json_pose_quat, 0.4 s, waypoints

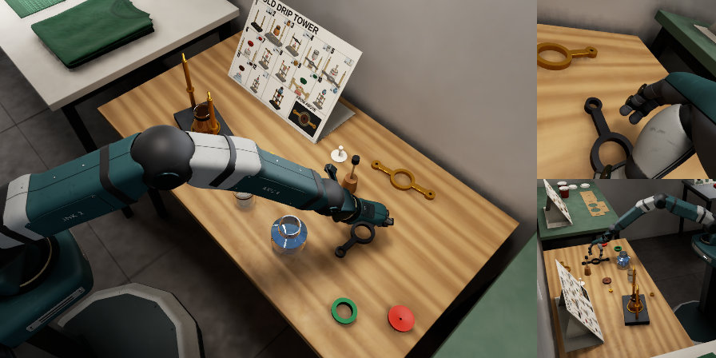R 704 -356 65, 22 18 -96, 62 -79 0, 66, tips 15 6 124, 24 87 125, 7 87 125. Base. Camera 185 -549 966, 39 41 -82, 72 -69 0
{"arm": {"position": [0.704, -0.356, 0.065], "rotation": [0.048, -0.935, -0.323, -0.136], "gripper": 0.066, "thumb": [0.015, 0.006, 0.124], "index": [0.024, 0.087, 0.125], "middle": [0.007, 0.087, 0.125]}, "base": [0.000, 0.000, 0.000]}

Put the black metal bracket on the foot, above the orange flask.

{"arm": {"position": [0.703, -0.368, 0.062], "rotation": [0.045, -0.939, -0.312, -0.139], "middle": [0.006, 0.088, 0.125]}}
